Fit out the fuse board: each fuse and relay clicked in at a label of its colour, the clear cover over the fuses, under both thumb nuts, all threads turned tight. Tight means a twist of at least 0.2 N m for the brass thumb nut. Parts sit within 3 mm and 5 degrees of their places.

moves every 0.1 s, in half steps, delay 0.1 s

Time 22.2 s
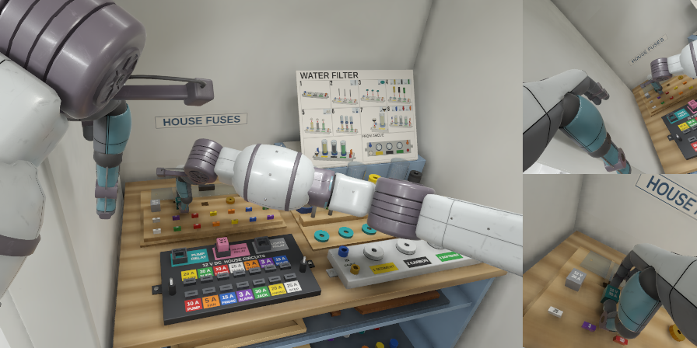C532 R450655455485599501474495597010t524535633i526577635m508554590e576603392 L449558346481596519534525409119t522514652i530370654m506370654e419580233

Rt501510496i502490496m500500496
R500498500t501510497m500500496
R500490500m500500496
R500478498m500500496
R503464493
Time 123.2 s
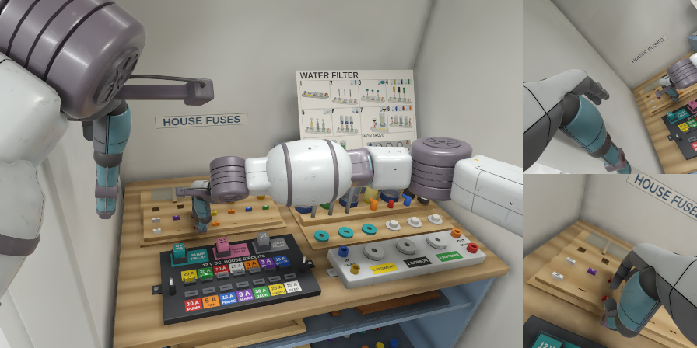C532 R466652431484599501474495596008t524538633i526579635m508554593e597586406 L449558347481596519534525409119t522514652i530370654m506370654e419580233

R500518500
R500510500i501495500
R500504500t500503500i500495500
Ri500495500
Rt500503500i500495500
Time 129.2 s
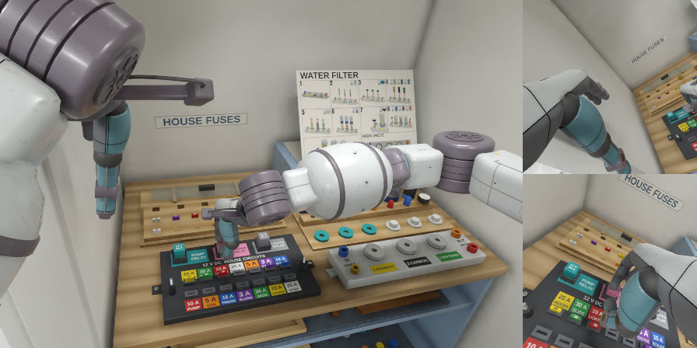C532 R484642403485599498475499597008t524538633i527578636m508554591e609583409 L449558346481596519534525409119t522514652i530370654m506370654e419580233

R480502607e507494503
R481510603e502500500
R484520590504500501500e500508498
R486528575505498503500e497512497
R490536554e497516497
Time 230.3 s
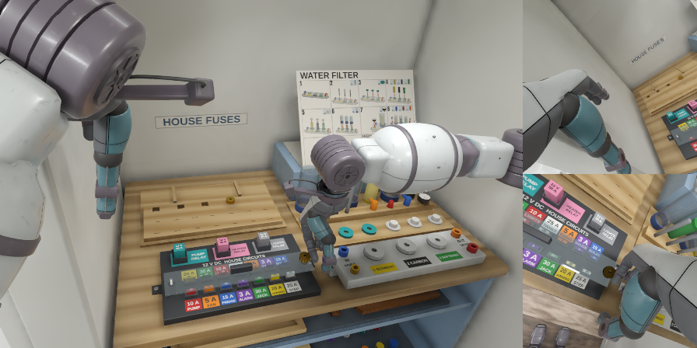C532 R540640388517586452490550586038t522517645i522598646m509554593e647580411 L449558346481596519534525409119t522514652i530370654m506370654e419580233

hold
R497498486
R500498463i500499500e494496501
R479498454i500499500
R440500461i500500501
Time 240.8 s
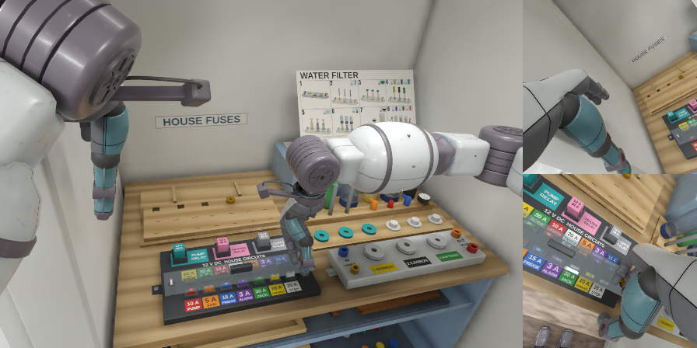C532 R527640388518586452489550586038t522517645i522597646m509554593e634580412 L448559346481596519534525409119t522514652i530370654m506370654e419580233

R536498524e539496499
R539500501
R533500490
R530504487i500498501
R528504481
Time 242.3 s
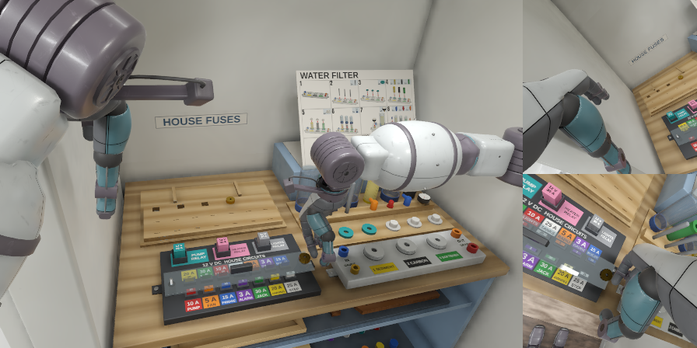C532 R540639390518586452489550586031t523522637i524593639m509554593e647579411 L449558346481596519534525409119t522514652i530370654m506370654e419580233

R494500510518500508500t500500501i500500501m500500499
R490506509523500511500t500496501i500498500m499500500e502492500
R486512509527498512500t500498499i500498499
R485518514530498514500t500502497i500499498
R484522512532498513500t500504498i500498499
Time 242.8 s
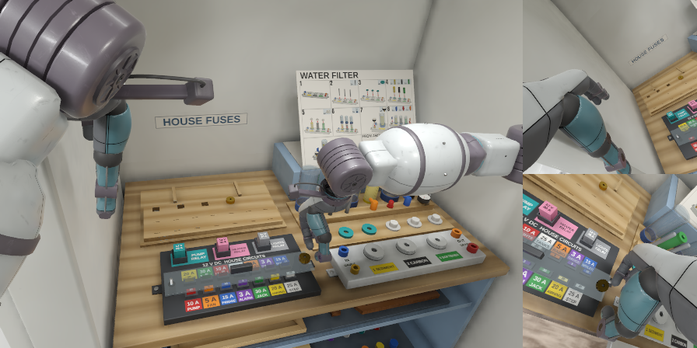C532 R538640394511594469485533593025t524525634i525587635m508554593e649578411 L449558346481596519534525409119t522514652i530370654m506370654e419580233

R486524511532500515500t500504499i500499500
R488522509530500514500t500501500m501500500
R493520506528498514500t500503499i500497499m501500498
R494514501525498513500t500502500i500499500m500501500e500508498
R500512498523500511500t500501500i500498500
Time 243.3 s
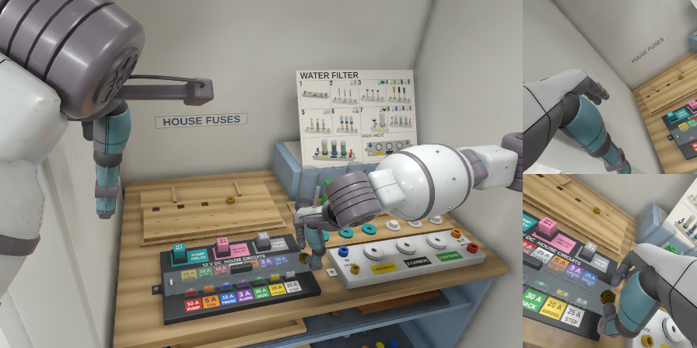C532 R534646398499600494482505598020t524530633i525585635m509554592e649582411 L449558347481596519534525409119t522514652i530370654m506370654e419580233

R500508498516500507500t500500501i500501501m500500501
Ri500501500
R500502500502500501500
hold
hold
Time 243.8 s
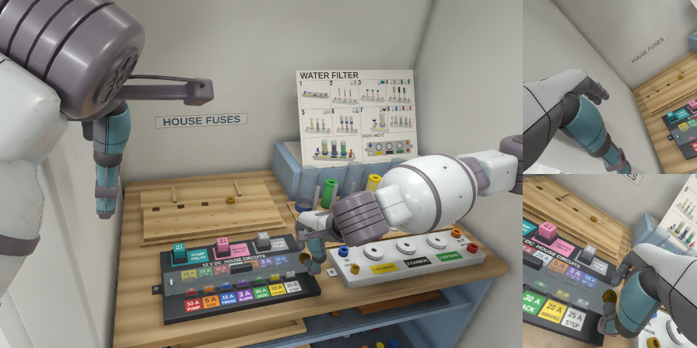C532 R534647398495600504482495598019t524530633i525586635m509554593e649583411 L449558347481596519534525409119t522514652i530370654m506370654e419580233

hold
R501504498t500504500i500497500
R501506498t500505500i500495500
hold
R502502500i500495500
Ri500495500
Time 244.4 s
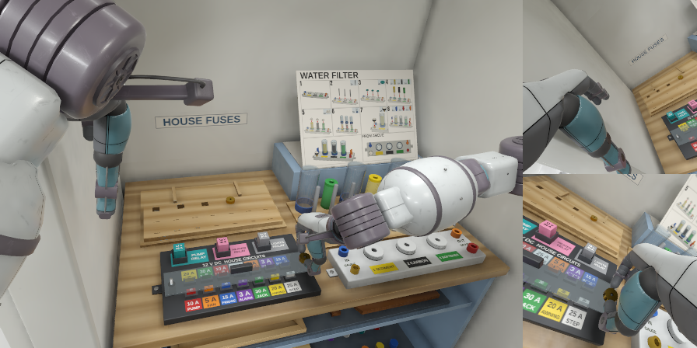C532 R534648398495600504482495598013t524534634i526581635m509554593e649584410 L449558347481596519534525409119t522514652i530370654m506370654e419580233

Rt500496499i501495500
Ri501495500
Rt501505498i501495498m500500499
Rt501513496i502490494m500499496
R500500498t502518494i503486492
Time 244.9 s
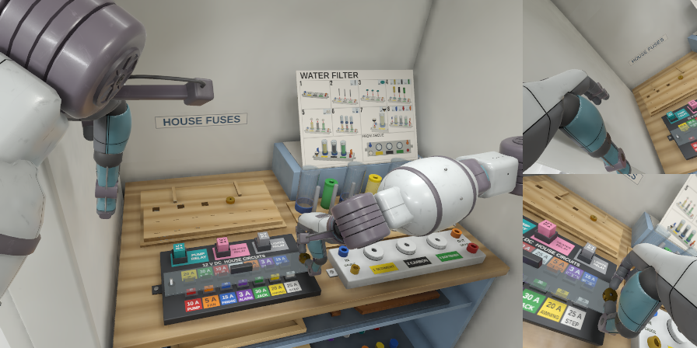C532 R534648398495600504482495598010t524534632i527576635m509554592e649584410 L449558347481596519534525409119t522514652i530370654m506370654e419580233

Rm500500496
Rt501516494i502485493m500500496
R498500500500502500500m500500496
R498500500500512500500i502484492m500500496
R500500500500524500500m500500496
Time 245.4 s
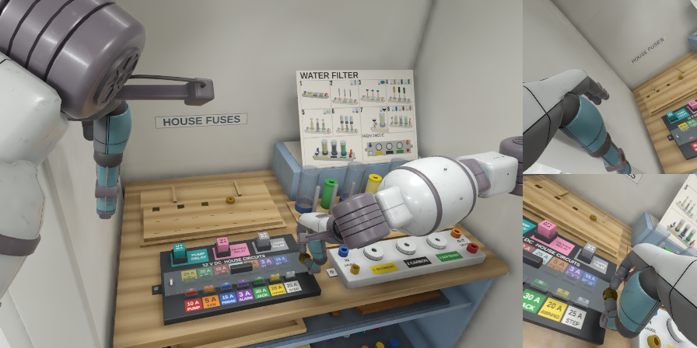C532 R534648398495600504483495598008t524537633i526576635m509554586e649584410 L449558346481596519534525409119t522514652i530370654m506370654e419580233

R500500500500532500500e462510503
R500500498501534498500m500500496
R501500498501534498500
R501502498500532500500e459502501
R501502498500532500500t505516493m500502498e458480506
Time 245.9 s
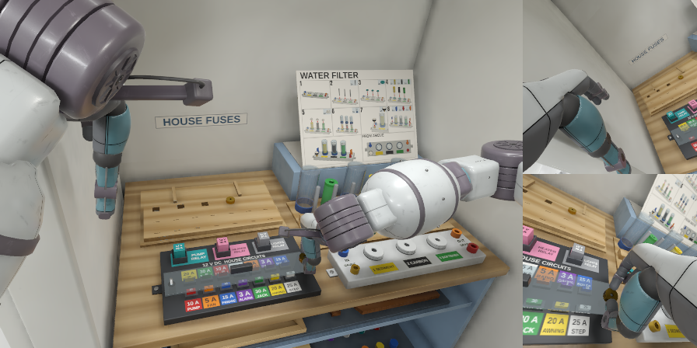C532 R534648398497600505510495599008t522537633i526576635m509554580e640587411 L449559347481596519534525409119t522514652i530370654m506370654e419580233

R501502498500534500500e454470506
R501502498500534498500e454470504
R501502498500534498500e456470504
R501502498500534498500e458472504
R501502498500534500500e459478501
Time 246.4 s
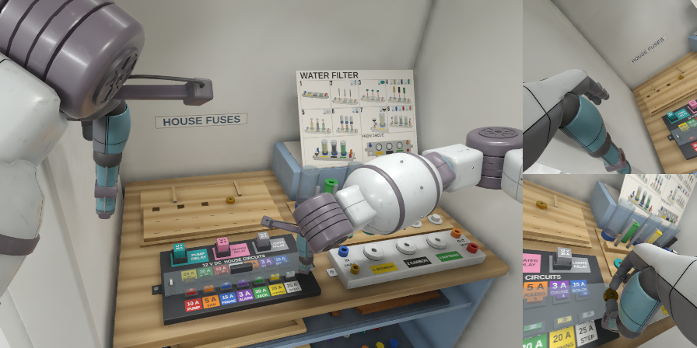C532 R534648397498600506538495593009t521537633i526576635m509556578e629581412 L449558347481596519534525409119t522514652i530370654m506370654e419580233

R501502498500534500500e461472501
R503500497500532500500e463466500
R503500497500526498500e471472500
R502500500500518498500e482482500
R502500500500512500500t504514494i503486493e487488499
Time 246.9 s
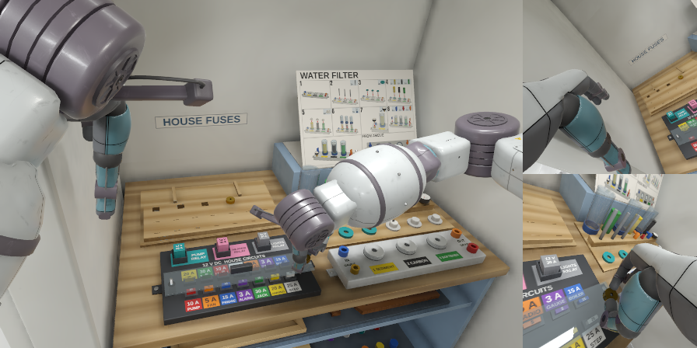C532 R534648397500600506560495580009t523537633i526576635m509556578e621574412 L449559346481596519534525409119t522514652i530370654m506370654e419580233

R502500500500512500500t504516493i503485492e487490499
R500500500500512500500
R500502500500510500500e487490499
R500502502500506500500
hold
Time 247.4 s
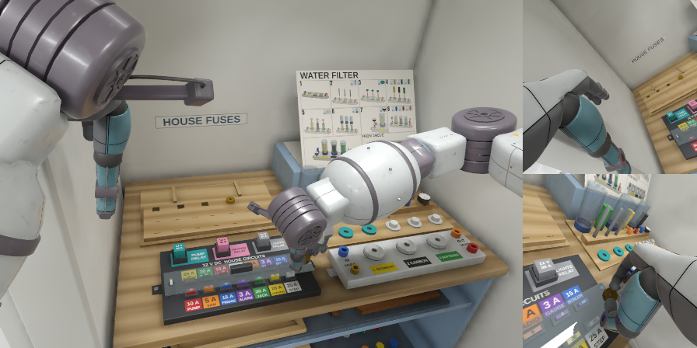C532 R534648397500600506567495574009t524537633i527576635m509556578e618571412 L449558347481596519534525409119t522514652i530370654m506370654e419580233

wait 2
Rt503513495i502488495
Rt501504498i501496498
Rt500499500i500501500
hold
Rt500499500i500501500
Rt500499500
R500500500t500497500i499503500
Rt501493500i499509499m500499504
Rt501490502i498510500m500500507
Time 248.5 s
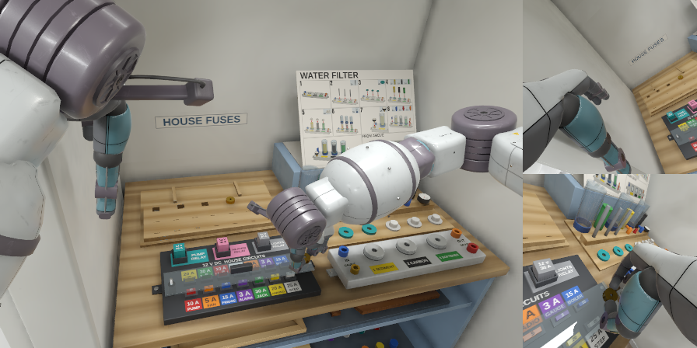C532 R534648397500600506567495574012t523534633i527578635m509556578e617570412 L449558346481596519534525409119t522514652i530370654m506370654e419580233

Rt501495500i499507500m500501508
Rt501500500m500500508
R500500500t500503499m500499506
Rm500499505
Rm500499503
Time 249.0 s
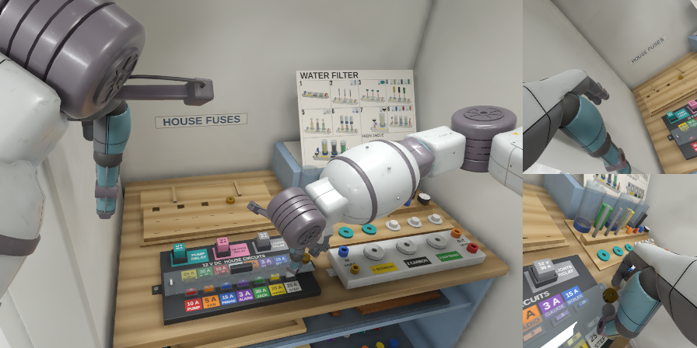C532 R534648397500600506567495574023t524528633i525588635m509555589e617570412 L449558347481596519534525409119t522514652i530370654m506370654e419580233

Rm500500502
R500500500500492500500e502486501
R500500500500486500500e502472501
R500498502500478500500
R500498502500476500500
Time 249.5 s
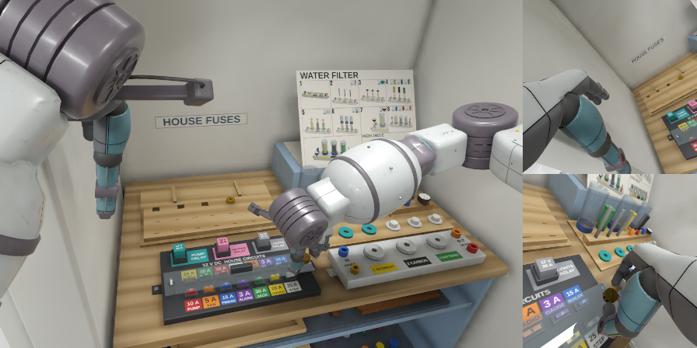C532 R534648397500600506564495577022t524529633i525588635m509555592e617568412 L449558347481596519534525409119t522514652i530370654m506370654e419580233

R500500502500472500500
R500500502500470500500
R498500500500466500500e523478503
R499498502500466500500
R500498502500466500500
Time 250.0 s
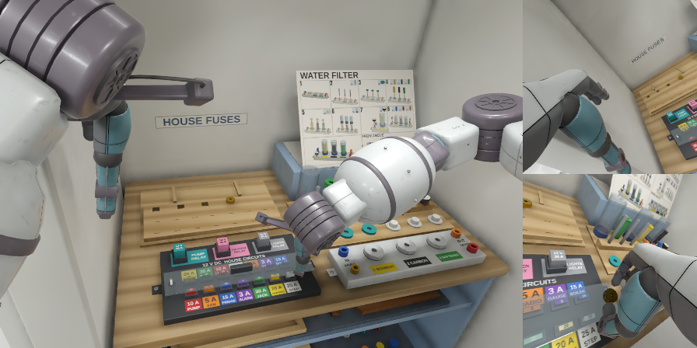C532 R534648397499600506542495590022t524529633i525588635m509555592e622563413 L449558347481596519534525409119t522514652i530370654m506370654e419580233

R500498502498464500500e535480502
R500498502499464502500
R500498502500464502500
R500500502500464502500e539482499
R500498502500464500500
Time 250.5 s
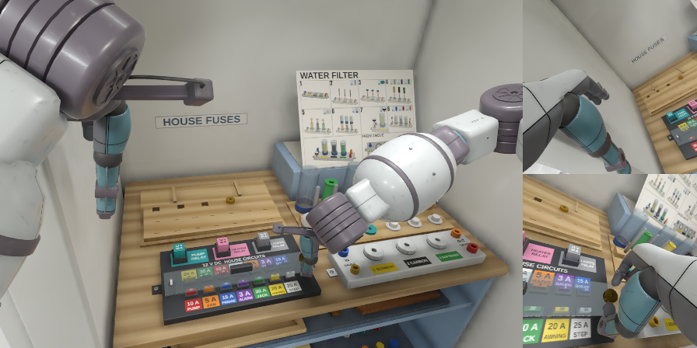C532 R534648398497600505512495599022t524529633i525588635m509555592e630559413 L449558347481596519534525409119t522514652i530370654m506370654e419580233

R500498502498466500500
R500500500498468500500
R500500502499472502500e536488498
R500500502500474502500
R500498502500476502500
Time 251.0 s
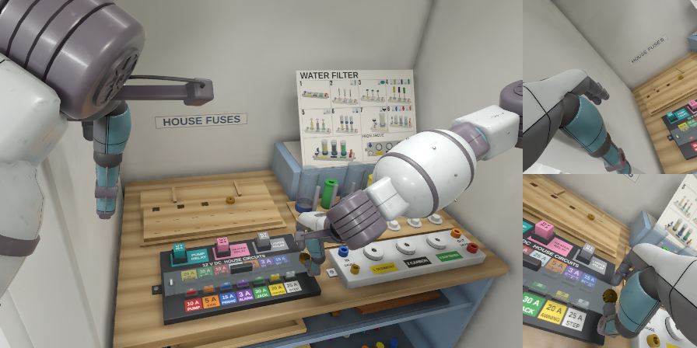C532 R534648398496600504483495598022t524529633i525588635m509555592e639555413 L449558347481596519534525409119t522514652i530370654m506370654e419580233

R500500500500480500500
hold
R500500500
hold
hold
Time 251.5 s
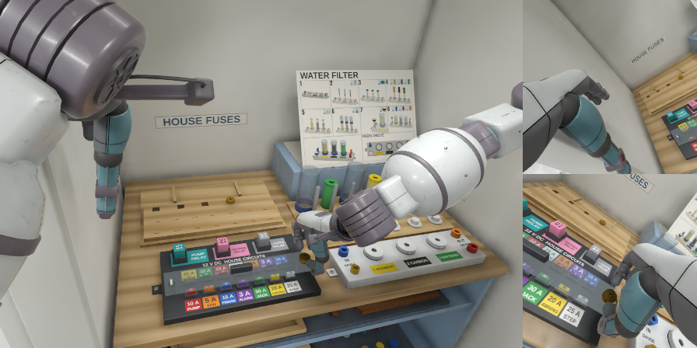C532 R534647398495600504470495595022t524529633i525588635m509555592e644554413 L449558347481596519534525409119t522514652i530370654m506370654e419580233

R500504500t500503500i500497500
R501506498t500505500i500495500
hold
Ri501495500
Ri501495500
Rt500499500i501495500
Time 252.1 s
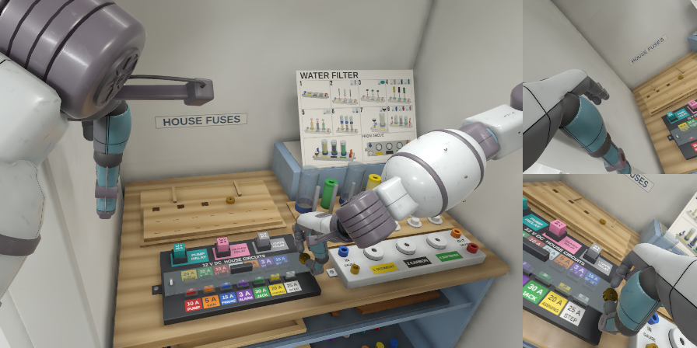C532 R534648398495600504470495595015t524533633i526582635m509555592e644554413 L449558347481596519534525409119t522514652i530370654m506370654e419580233

Rt500496500i500495500
Ri500498500
Rt501506499i501495498m500500499
Rt501513496i502490495m500499496
Rt502519493i503485492
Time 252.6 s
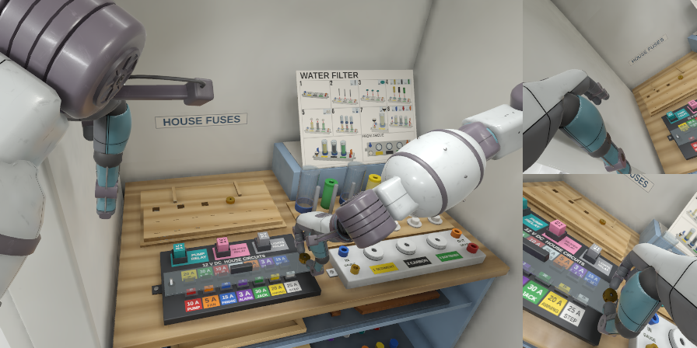C532 R534648398495600504470495595014t524531633i526577635m509555592e644554413 L449558347481596519534525409119t522514652i530370654m506370654e419580233

Rt501514495i502487494m500500496
Rt501514494i502486493m500500496
R498500500500512500500m500500496
R500500500500524500500i503486493m500500496e467504501
R500500498500532500500m500500496
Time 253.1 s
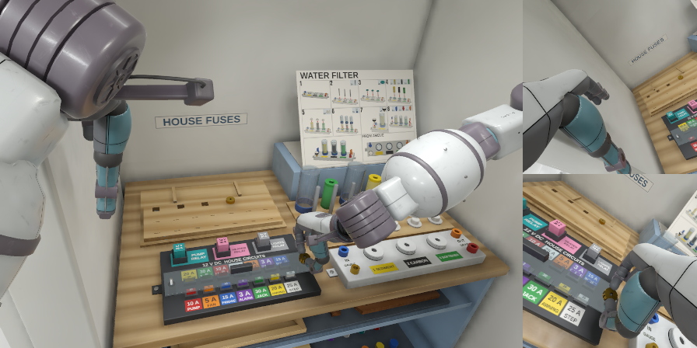C532 R534648398495600504473495596009t524536633i526576635m509554586e643555413 L449558346481596519534525409119t522514652i530370654m506370654e419580233

R500500498500532500500t502512495i502488494m500500496
R500500498500534500500t502510496i501491495m500500496
R500502498500534500500t503511495i501489494m500501497e459510501
R500502500500534500500t504513494i503487493
R500500498500532498500t504514494m500501499
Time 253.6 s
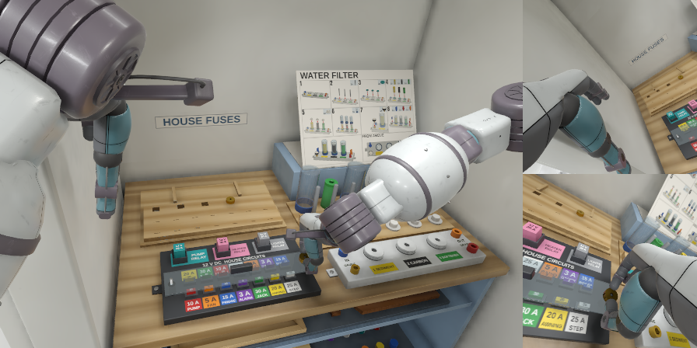C532 R534648398496600505501495600008t522536633i527576634m509554580e634557413 L449558347481596519534525409119t522514652i530370654m506370654e419580233

R500500498500534498500m500501499
R500502498500534500500
R500502498500534500500t505517493i502483492e467512499
R500502498500534498500
R500502498500534498500e460496497
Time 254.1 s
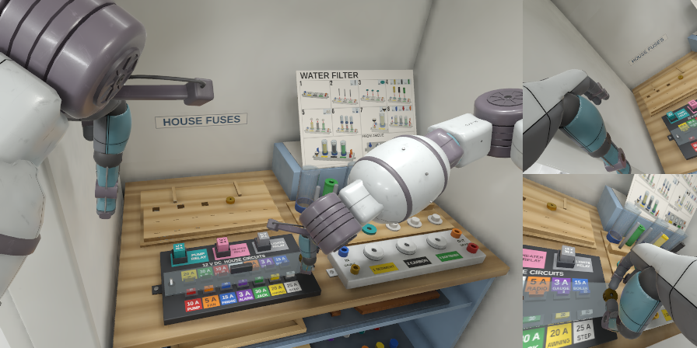C532 R534648397497600505529496595009t521537633i528576634m509556578e626561413 L449558347481596519534525409119t522514652i530370654m506370654e419580233

R500502498500532498500e458480495
R500502498500524500500e466476495
R500502498500518500500
R500502500500514500500e481490496
R500502500500512500500t507517493
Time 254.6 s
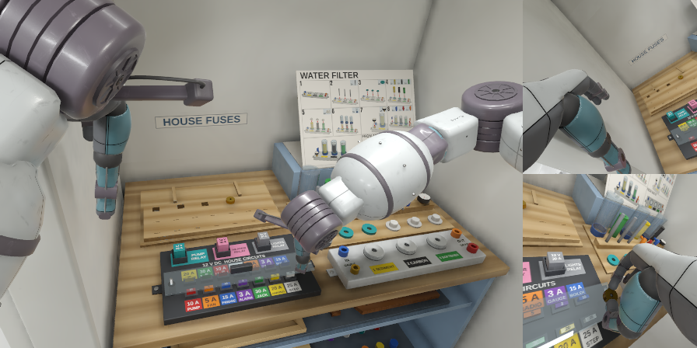C532 R534648397499600506551495586008t521537633i529576635m509556578e619558413 L449559346481596519534525409119t522514652i530370654m506370654e419580233

R500502500500512500500e485486497
R500502500500512498500e485488497
R500502498500512498500e481486496
R500502498498512500500t508517493e487490497
R500502500498514500500e487490497
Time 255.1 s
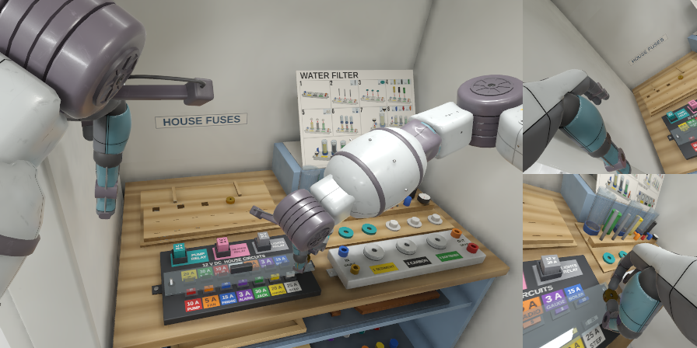C532 R534648397500600507558495581008t520537633i529576635m509556578e615555412 L449558346481596519534525409119t522514652i530370654m506370654e419580233

R500502500500514500500
R500500500500496500500t509517492e504504501
hold
hold
hold
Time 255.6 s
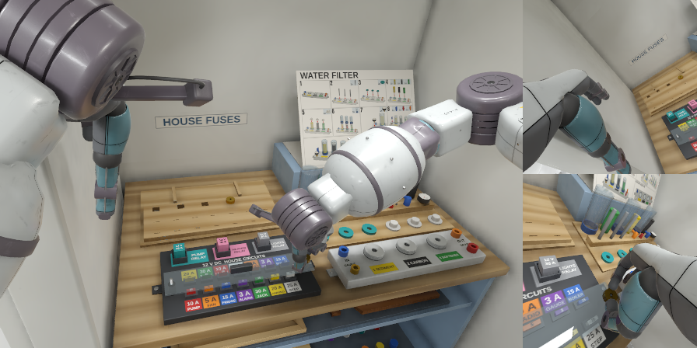C532 R534648397500600506560495580009t522537633i529576635m509556578e614554412 L449559346481596519534525409119t522514652i530370654m506370654e419580233

hold
Rt504509497i500491496
Rt499500500i500499500
Rt500499500i500501500
Rt500499500
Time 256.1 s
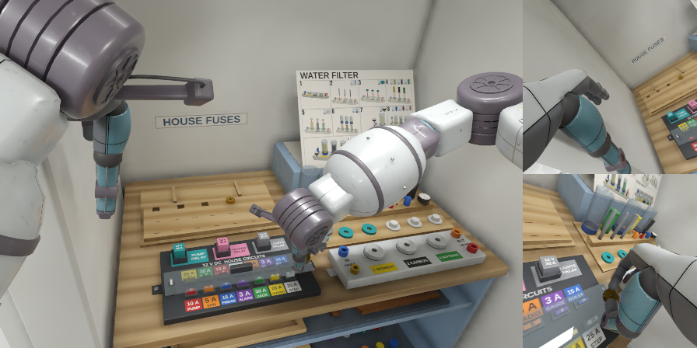C532 R534648397500600506560495580009t522537633i528576636m509556578e614554412 L449558346481596519534525409119t522514652i530370654m506370654e419580233

Rt501498500i500501500
Ri500501500
Rt501494500i500505499m500500501
Rt501492500i498511499m500499506
Rt502494500i498509500m500500507
Rt501499500i497504500m500500507
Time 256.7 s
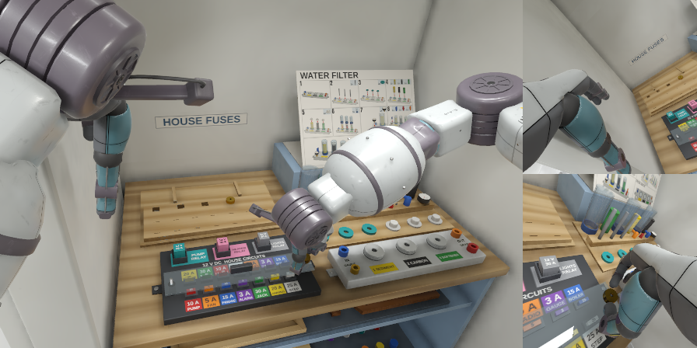C532 R534648397500600506560495580021t523529633i527585635m509555582e614554412 L449558347481596519534525409119t522514652i530370654m506370654e419580233

Rt501502500m500500507
R500498500t500503500i499499500m500499506
R500492500500496500500m500499505
R500482500500492502500m500499503
R496474507500486502500m500500502
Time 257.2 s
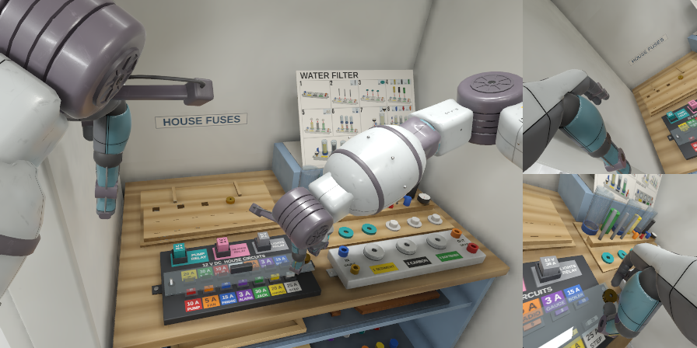C532 R534647397500600506559495581020t524530633i525586635m509554591e614554412 L449558347481596519534525409119t522514652i530370654m506370654e419580233

R485468522500482502500
R470468540500480502500
R454472560501478504500e505472497
R443482575501476504500e503474497
R438486586501474504500e501482498
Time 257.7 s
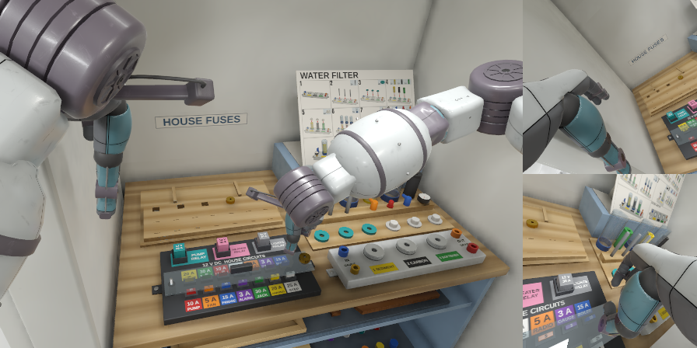C532 R527639406497600506545496589019t524531633i525586635m509554593e618548412 L449558346481596519534525409119t522514652i530370654m506370654e419580233

R434490589501474504500e498492499
R433496591501472506500e494504499
R429500592501472506500e492506500
R431504592501470506500e490512500
R431506592504470507500e490514500
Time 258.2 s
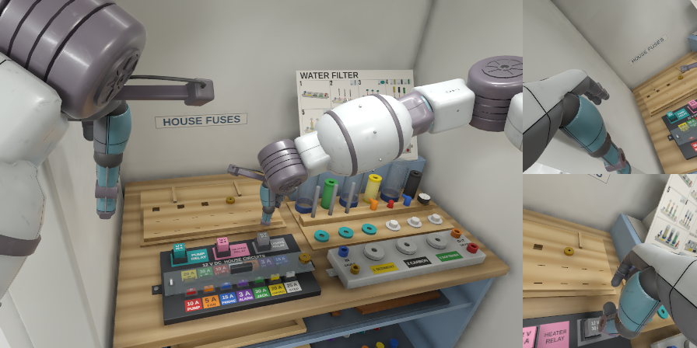C532 R510638429493600505523497597019t524531633i525586635m509554593e616546411 L449558346481596519534525409119t522514652i530370654m506370654e419580233

R431510592504470507500e484520500
R434516589504472507500e477524499
R435522585501472506500e479530499
R443528575501474506500e477536499
R452530567502476508500e484536500
